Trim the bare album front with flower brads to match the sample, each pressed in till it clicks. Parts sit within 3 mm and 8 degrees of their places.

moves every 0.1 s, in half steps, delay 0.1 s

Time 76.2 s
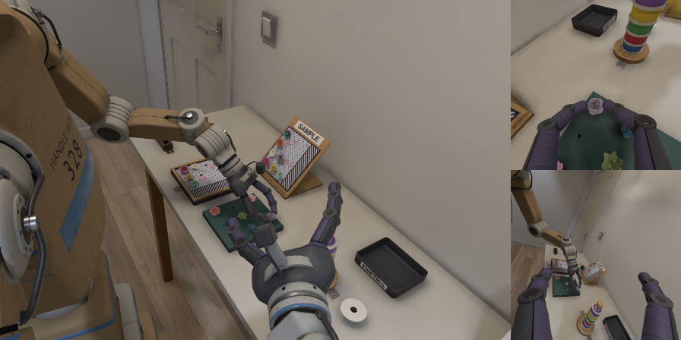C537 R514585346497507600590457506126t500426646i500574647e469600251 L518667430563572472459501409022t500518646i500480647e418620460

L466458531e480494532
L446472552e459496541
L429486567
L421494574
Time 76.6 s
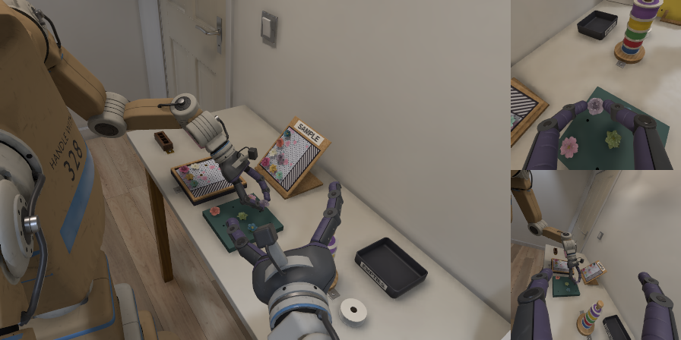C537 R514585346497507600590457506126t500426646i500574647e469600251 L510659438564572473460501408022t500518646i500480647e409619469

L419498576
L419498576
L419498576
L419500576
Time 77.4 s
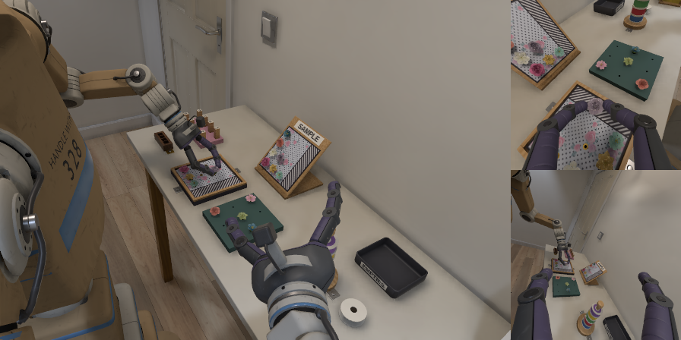C537 R514585346497507600590457506126t500426646i500574647e469599251 L475659471564572472459501409022t500518646i500480647e375608485

L461524537
L481532517
L494526502t500498499i500506498
L498514500
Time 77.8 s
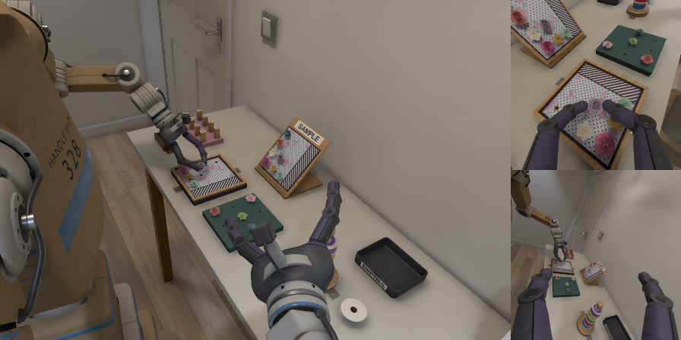C537 R514585346497507600590457506126t500426646i500574647e469599251 L468665478564572472459500409022t500518646i500480647e371607485

hold
L498500498
hold
hold
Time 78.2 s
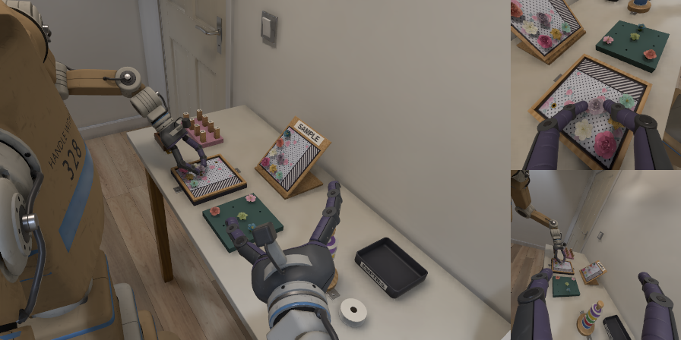C537 R514585346497507600590457506126t500426646i500574647e469599251 L468667478563572472459501409022t500519646i500481646e371607484

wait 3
L500500500
L502502500
hold
hold
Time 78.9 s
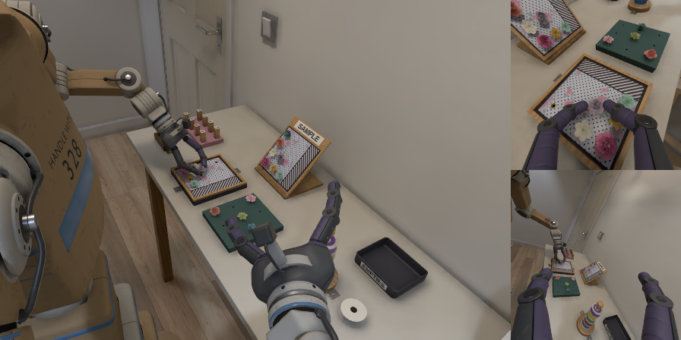C537 R514585346497507600590457506126t500426646i500574647e469599251 L468667478563572472459501409022t500519646i500481646e372608484

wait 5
L498500502
L498502502
L498504500
L498504498
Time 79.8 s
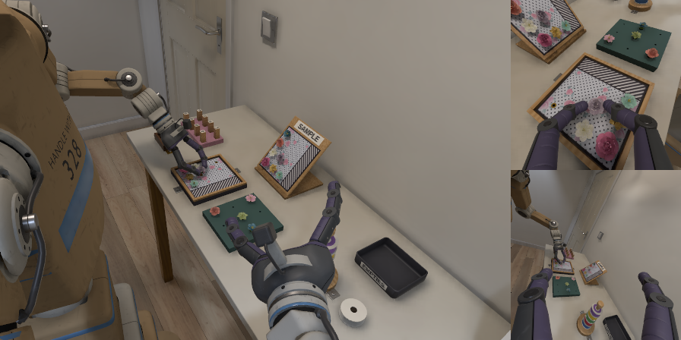C537 R514585346497507600590457506126t500426646i500574647e469599251 L468668478563572472459501409022t500519646i500481646e372608484

hold
hold
L498498500
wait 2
Li500503499
Lt500499500i500501500
Lt500501500i500499500
Lt500503500i500497500
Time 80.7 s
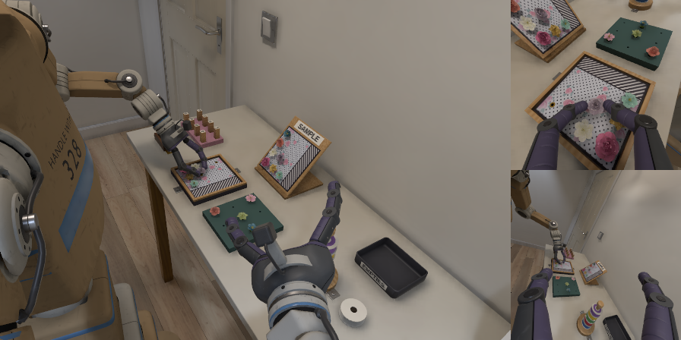C537 R514585346497507600590457506126t500426646i500574647e469599251 L468669478563572472459501409023t500519646i500480647e372608484

hold
hold
Lt500501500i500500499
L498492500i500501500
L498486500
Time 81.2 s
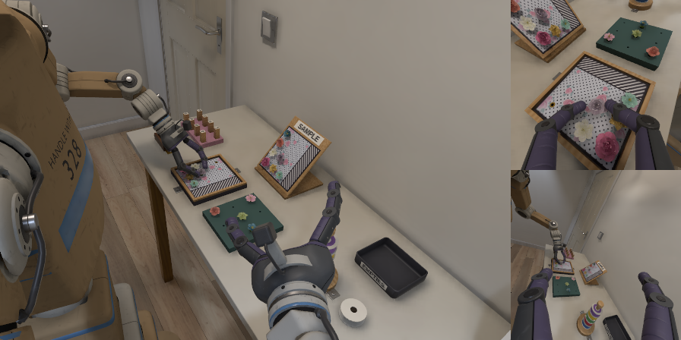C537 R514585346497507600590457506126t500426646i500574647e469599251 L468669478563572472459501409027t500522646i500478646e372608484

L498486498i500500501
L498486498
hold
hold
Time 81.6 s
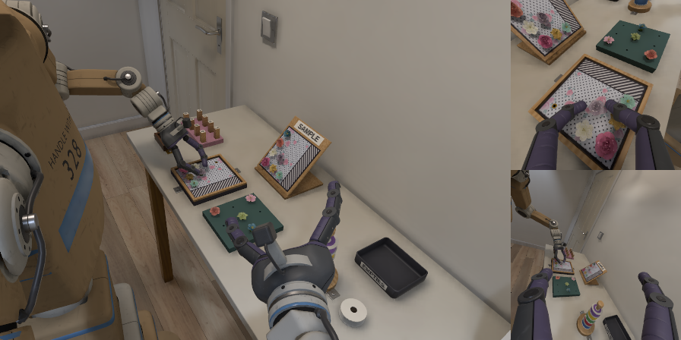C537 R514585346497507600590457506126t500426646i500574647e469599251 L468666478563572472459501409028t500522646i500478647e371607485

hold
L498494500t500494500i500506500
L498492500
L498492498t500494500i500506500
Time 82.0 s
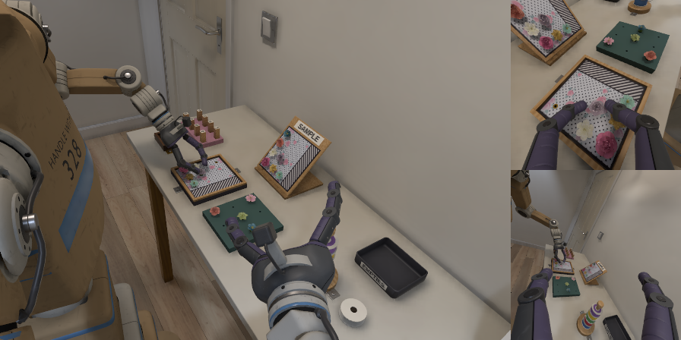C537 R514585346497507600590457506126t500426646i500574647e469599251 L468666478563572472459501409020t500518646i500481647e371607485

L498494498t500494500i500506500
L498494500t500494500i500506500
Lt500494500i500506500
Lt500494500i500506500
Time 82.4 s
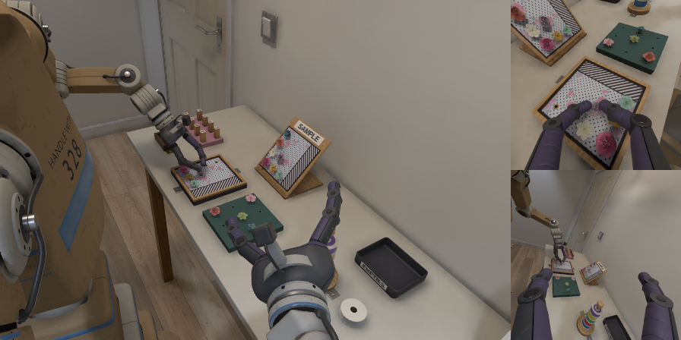C537 R514585346497507600590457506126t500426646i500574647e469599251 L468665478563572472459501409007t500511646i500488647e371607485

Lt500494500i500506500
Lt500495500i500506500
L498500498t500493497i500511495
L498502498t500483491i500525486
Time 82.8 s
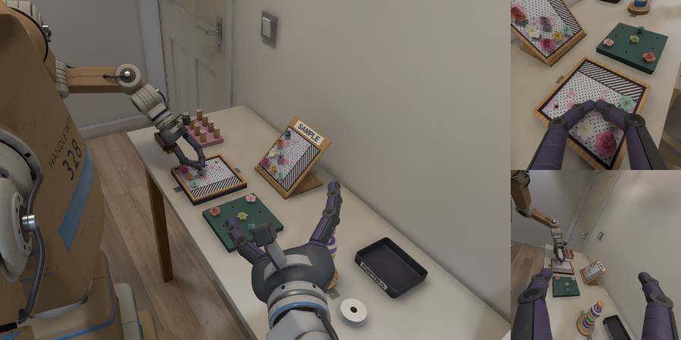C537 R514585346497507600590457506126t500426646i500574647e469599251 L468665478563572472459501409000t500506647i500493648e371607485

L498504500t500489495i500516492
L498506500t500495498i500508497
L496510500t500498499i500505498
L494514500t500493496i500512494
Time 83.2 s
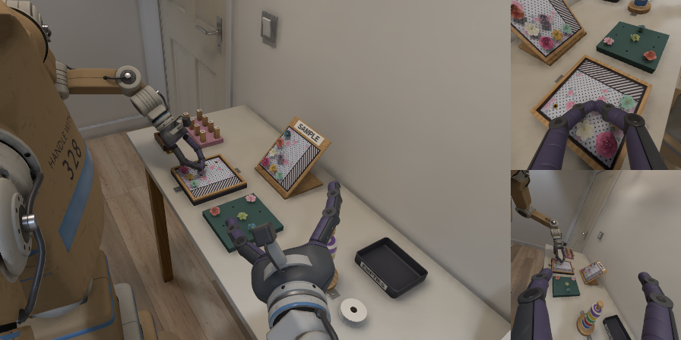C537 R514585346497507600590457506126t500426646i500574647e469599251 L468666478564572472459501409000t500505646i500494647e371607485

L492520501t500482490i500527484
L492520501t500473483i500538472
L492518501t500473483i500539472
hold
